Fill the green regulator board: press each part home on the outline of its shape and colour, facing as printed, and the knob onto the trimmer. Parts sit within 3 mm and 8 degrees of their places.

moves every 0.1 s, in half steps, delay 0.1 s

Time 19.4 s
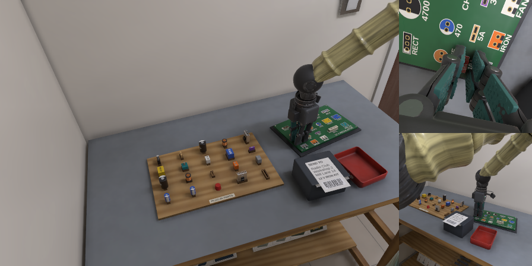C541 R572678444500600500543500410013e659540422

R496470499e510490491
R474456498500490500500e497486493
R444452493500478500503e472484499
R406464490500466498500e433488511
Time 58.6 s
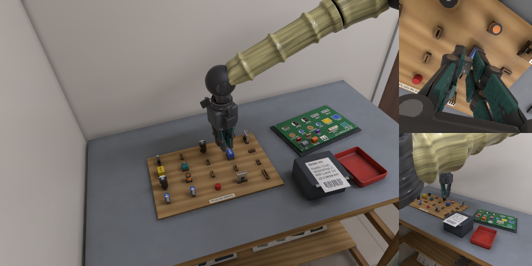C541 R515664430499600500580500560013e628556432

R632500526500436498500e635518494
R632500526500436498500e638520486
R632500526498436498500e635524480
R632500526498434498500e634528472
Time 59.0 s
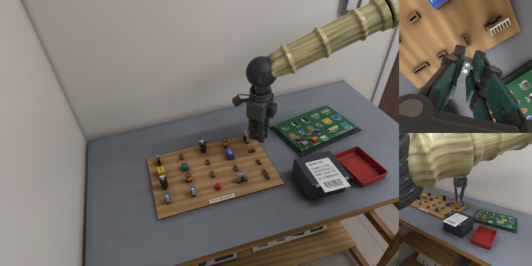C541 R543663436499600500543500590013e658561430

R632500526500434498500e634532463
R632502526500436498500e629536457
R632504526500436498500e626544450
R626510525500438498500e616550446
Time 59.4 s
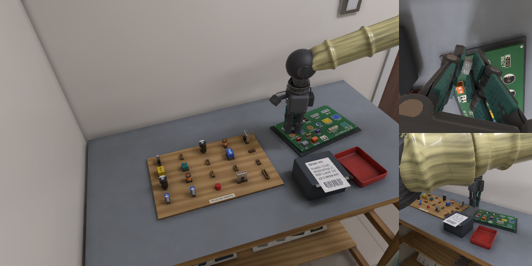C541 R572664442499600500495500600013e688569420

R606522520500448498500e593552453
R581532515500460498500
R553538511501474496500
R527534507500486498500
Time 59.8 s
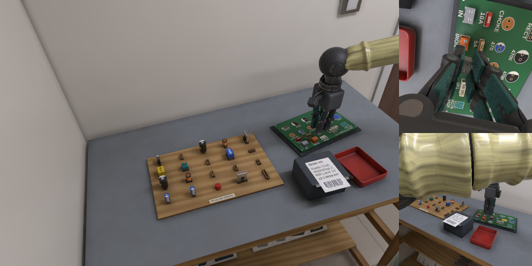C541 R593669447499600500461500592013e704578412

R510526502500494498500
R502516498
R500508498
hold
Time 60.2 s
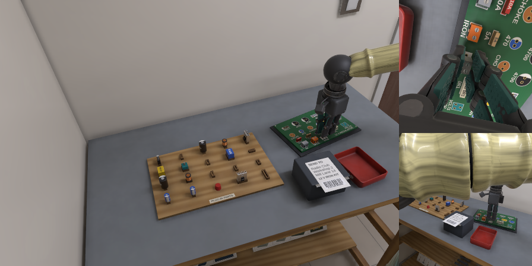C541 R595674447500600500457500590013e704579412

hold
R498498500
hold
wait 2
R496498497
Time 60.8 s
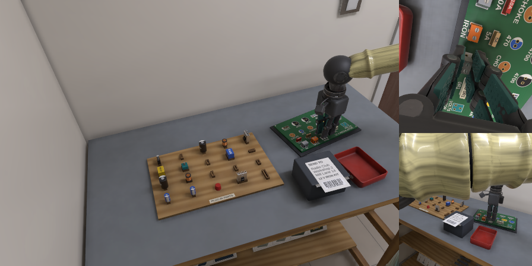C541 R595674447500600500457500590013e704579412

hold
hold
hold
R500504500
R500510500
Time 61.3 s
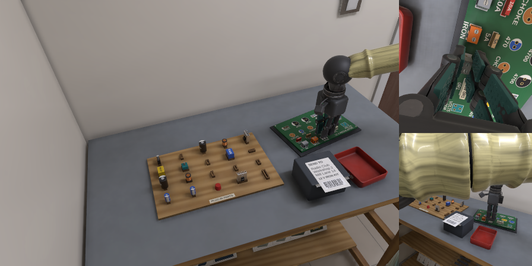C541 R595674447500600500457500590013e703579412

R500512498
R500514498
R500518498
R500522498
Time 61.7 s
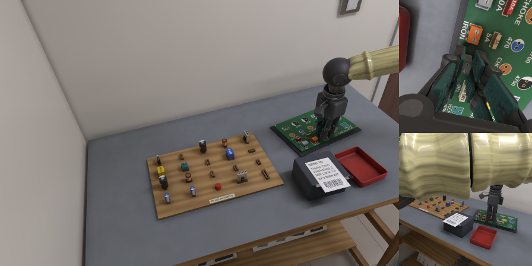C541 R595676447500600501457500590013e703579413

R500520498
hold
hold
R500508500498498500504
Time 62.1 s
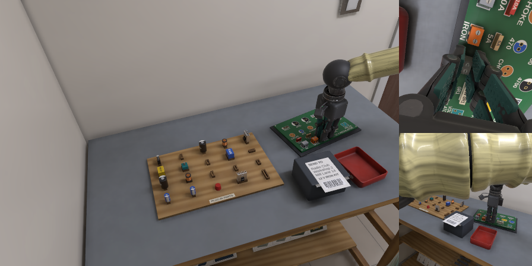C541 R595677447500600501457499590013e703579413

R500502500498498500510
R500500500500500500508
R498494498
R498480498
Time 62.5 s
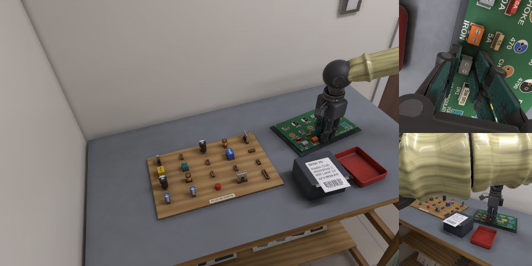C541 R595678447500600500456500590021e703579413

R492468497500498500500
R469458493500490500500
R441454488500482498500e457470525
R406466480500470498500e422458544
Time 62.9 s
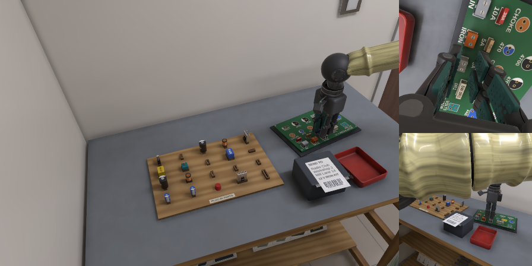C541 R589669446500600500450500587021e699575415

R379482474500460500504e387456556
R365492471500458500500e371456558
R365498471500458500500e368464551
R369500470498456502500e367472543
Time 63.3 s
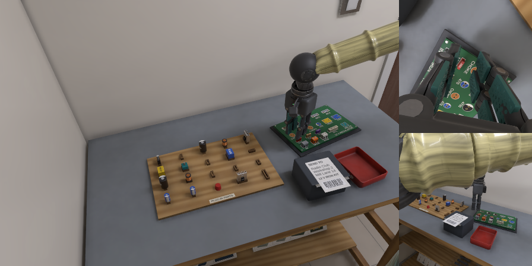C541 R561667440501600500426500567025e672566426

R367500472500456502504e370478535
R367500472500456502500e369488529
R365500469500456502500e368494523
R365500471500456502500e372496515
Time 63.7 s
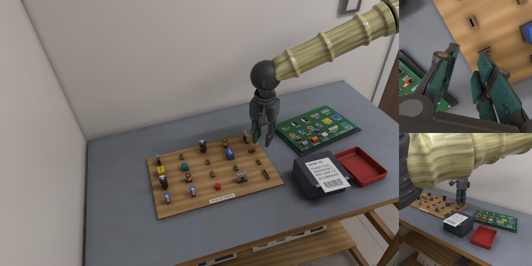C541 R533667433501600500408501539029e643562433

R367500472500456502504e371502509
R367500472500456502500e374508503
R367498472502458502500e377514498
R367500472502456502500e376518491
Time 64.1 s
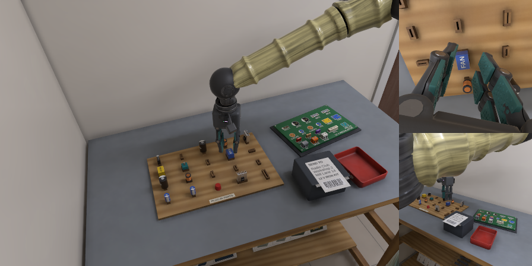C541 R504667427501600500400501508033e614564433

R373504473500458502500e383520487
R389506475500464502500e397524485
R408510481502470502500e415522484
R435514489502478502500e439516486
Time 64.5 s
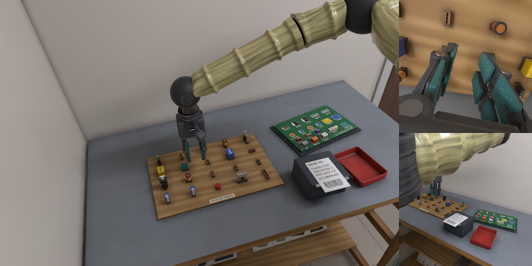C541 R479668421501600500402501480033e591568430

R457516493502486502500e461518491
R478514498500492502500
R492514501
R500510500
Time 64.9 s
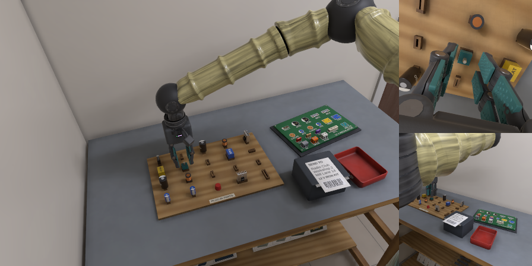C541 R473671420500600499404500473033e585571429

R502504500502500500500
hold
hold
hold
hold
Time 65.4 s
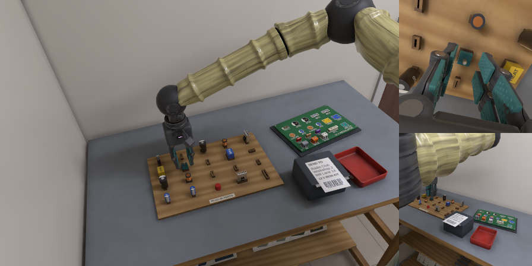C541 R473672420500600500404500473033e585571429

hold
R502500498
hold
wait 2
R498514500
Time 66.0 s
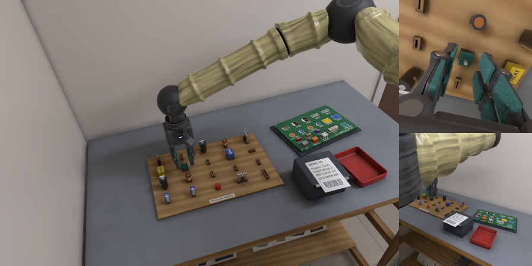C541 R474672420500600500404500473033e585571429

R498526500
R500528500
R500520500500500500477
R500510500
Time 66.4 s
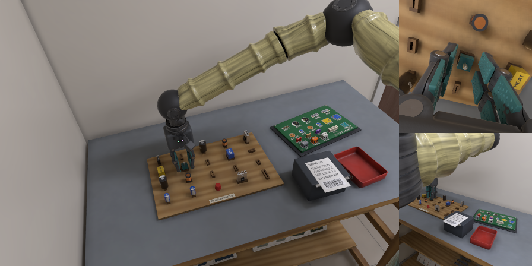C541 R473677420500600500404500473033e584574429

hold
hold
R500498500
R500486500
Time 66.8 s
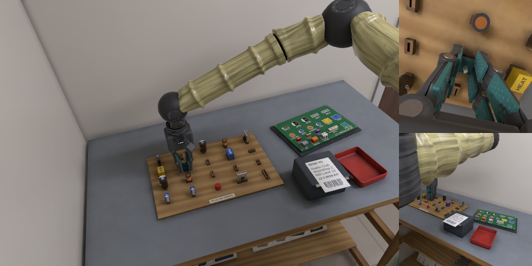C541 R473678420500600500404500473019e584574429

R504472501500502500500e512490502
R519452505500512500500e530476505
R543442511500526500500e551462509
R576450521500544500500e579458513
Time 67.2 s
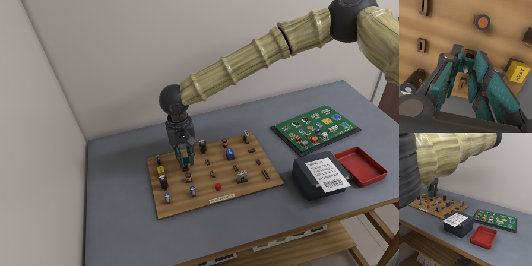C541 R478669422500600500402500482019e590568430

R605470530500560500500e601464517
R620486534498568500500e611470514
R624494535498572500500e612476510
R622500533500572498500e610484506
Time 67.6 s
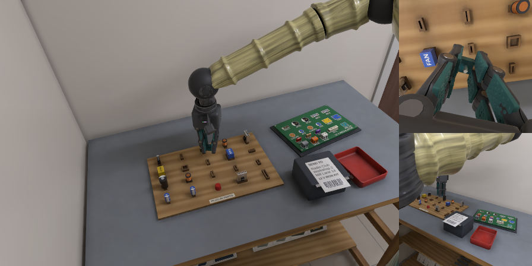C541 R502664429499600500405499531019e614561433

R620500532500572498500e609484500
R622500534498572498500e612490496
R624500535498572498500e617490491
R624500535500574498500e616496487
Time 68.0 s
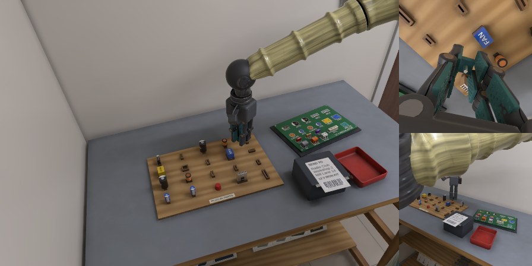C541 R529664436499600500434500576019e639559432

R622500534500572498500e614502483
R622500534500572498500e615506477
R622500534500572498500e618510471
R622500533500572498500e615516466
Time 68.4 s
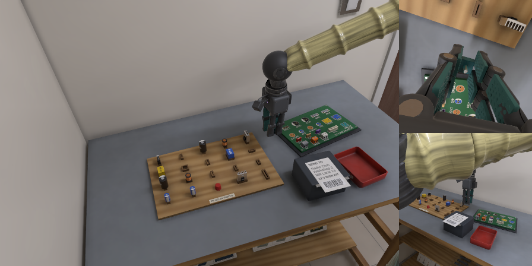C541 R555664444499600500483500599019e665560427

R624502533500574498500e614522462
R622502534500572498500e612530458
R622500534500572498500e609536453
R622500534500572498500e606544449
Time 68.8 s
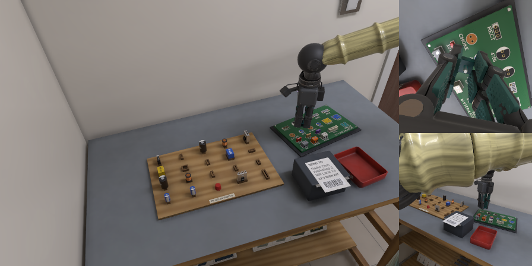C541 R582664452499600500537500593019e690567418

R624502533500572498500
R618506532500570498500
R610514531500566498500
R593526526500554498500
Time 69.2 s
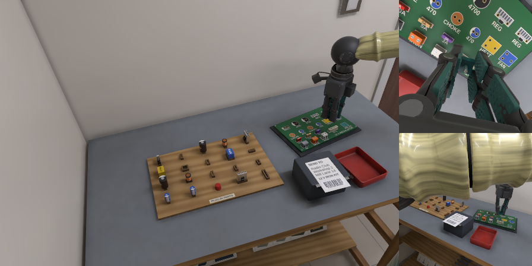C541 R607666459499600500578501562019e711579406

R572532520501542496500
R542534513501526496500
R521532508500514498500
R506522501
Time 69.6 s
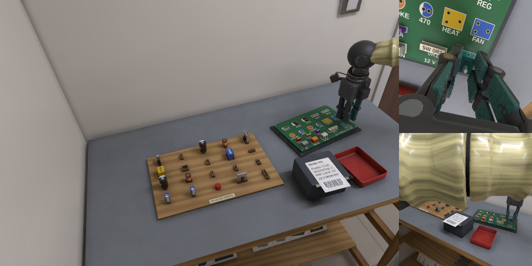C541 R618673463500600500590500544019e717585402

R500514498
hold
R500502498
hold
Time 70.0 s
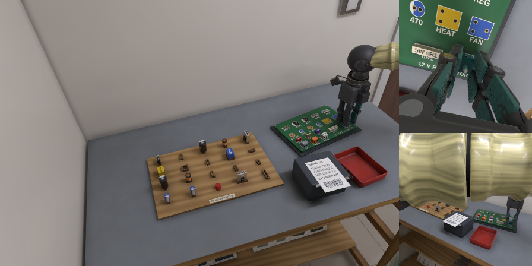C541 R618675462500600500590500543019e717585402

hold
R500504500
R498508500
R496510499
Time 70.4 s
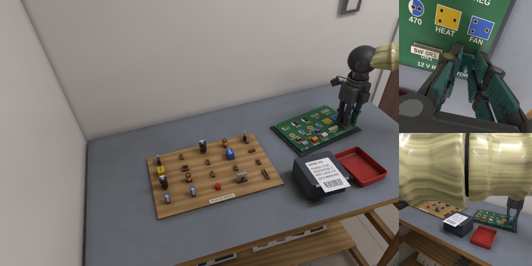C541 R618676463500600500590500544019e717585402

R498514500
R500520500
R500522500
R500520500
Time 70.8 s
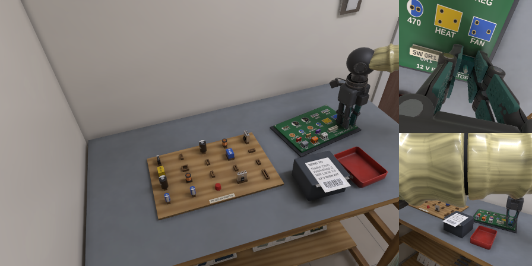C541 R618678462500600500590500543019e716584403

hold
hold
R500506500500500500504
R500502500500500500510
R498500500500500500508
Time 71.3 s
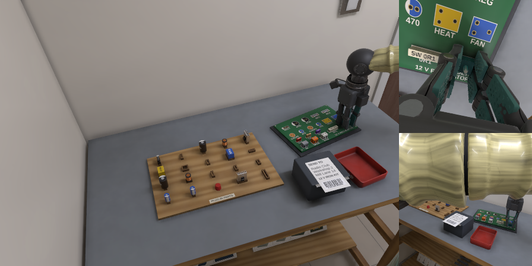C541 R618678462500600500590500543023e716585403

R498494500
R498484498
R494470497
R478454496500502500500
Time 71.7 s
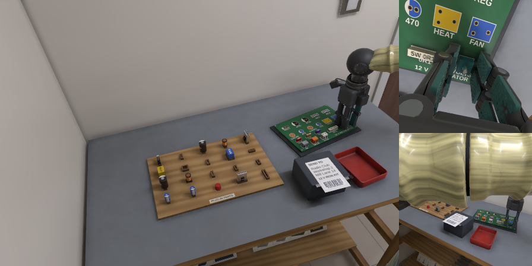C541 R618676462500600500590500544027e717585402

R459446493e481478515
R423460487500504498500e453456537
R391480484500504498500
R375492481500504500500
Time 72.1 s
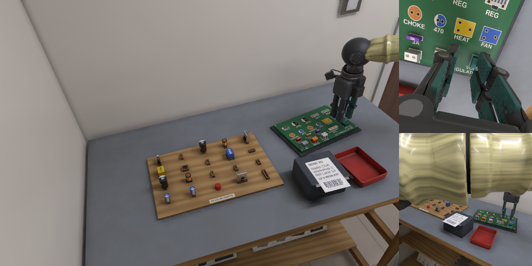C541 R606667461500600500591500541027e706575410

R372496479500506502503
R374498477500506502500e392454555
R374498479500506502500e384462552
R377502482500506502500e383468545
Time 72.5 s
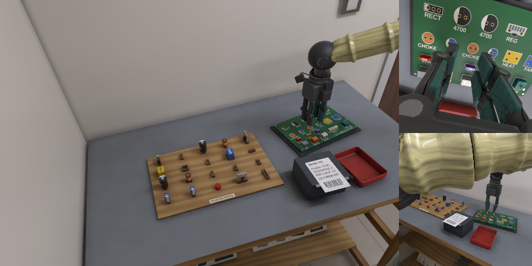C541 R579667456501600500593499538030e681564422

R373500481500506502500e380472541
R372500479502506502500e381478535
R372498479502506502500e380482529
R376498479e381488523
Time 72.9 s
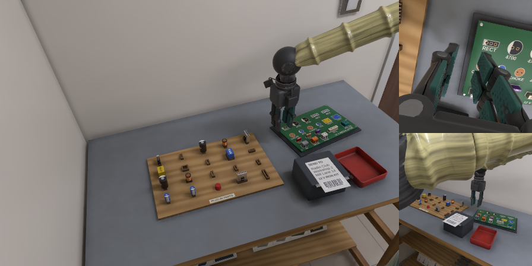C541 R552667452501600500594499533030e655558430

R375500481500504502503e382490517
R377502482500506502500e382498513
R381502482502506502500e389502508
R401506486502504502500e406504503
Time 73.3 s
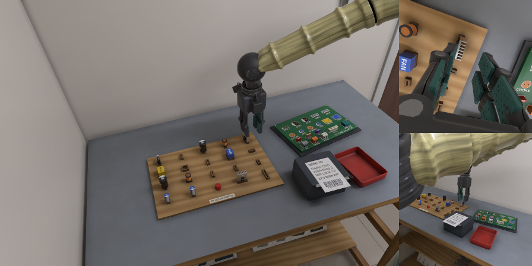C541 R525667447501600499595500530033e629557432

R423508489502504500500e425506500
R444512493e447514501
R463514494500502502500e465510500
R482516497e482508501
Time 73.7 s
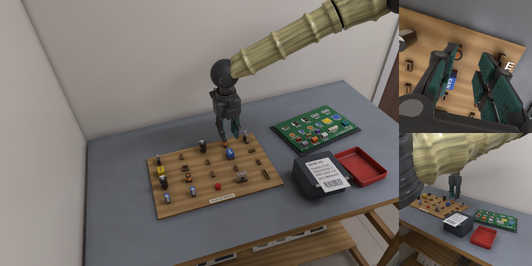C541 R510669445501600500596499527033e615559432

R494510499
R500506500
hold
hold
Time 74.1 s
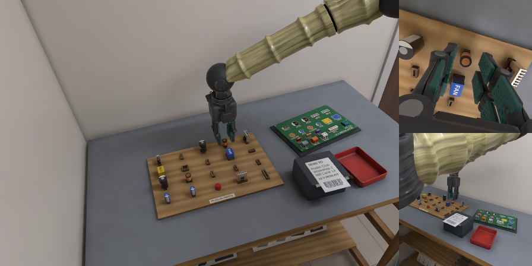C541 R508672444500600500596500527033e615560432

hold
R498508500
R498518500
R498520500
R500516500500500500474
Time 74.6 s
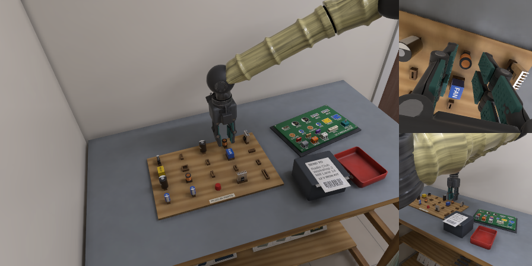C541 R508674445500600500596500527033e613561433

hold
hold
hold
hold
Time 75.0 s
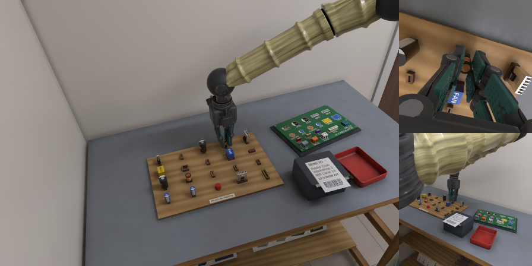C541 R508676445500600500596500527013e613562433

R498486500
R502472500500498500500e512490498
R516452501500486500500e535482498
R536442504500470500500e551480498
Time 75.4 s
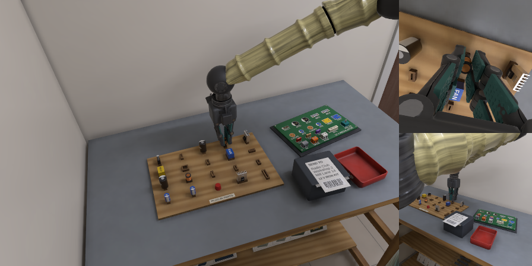C541 R509672445500600500596500529013e617559432

R563450509500450500500e575484498
R584470508500434500500e593496499
R590484509498426498500e597510500
R589494511498426498500
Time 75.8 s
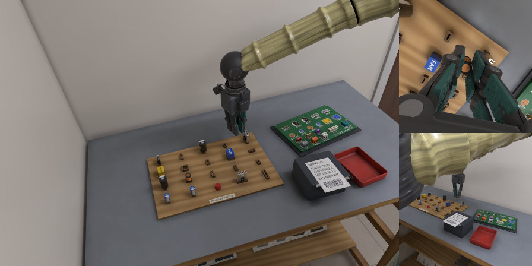C541 R523663446499600501576500565013e636558432

R589500511498426498500
R591498511500424498500e593516489
R592500509500424500500e598522486
R592504509498426500500e592522483
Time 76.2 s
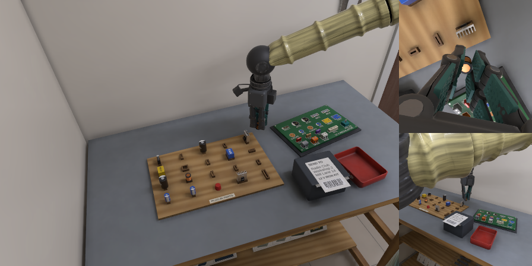C541 R543662449500600501529500596013e657562430

R587508511498428498500e584524482
R584514510500430498500e578528481
R570522506500440498500e566526483
R556528505500452498500
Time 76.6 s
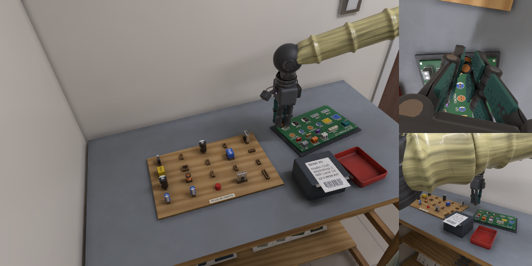C541 R562665452499600500476500597013e674567426

R536532504500470498500
R518530503500484500500
R506524499
R502516498
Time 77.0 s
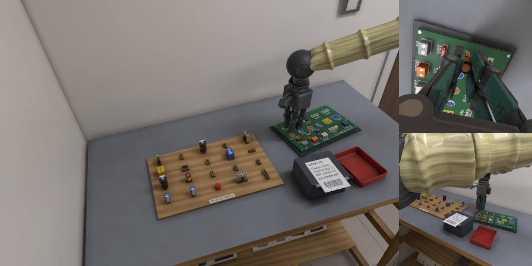C541 R569672453500600500457500590013e678570425

hold
hold
hold
hold
hold
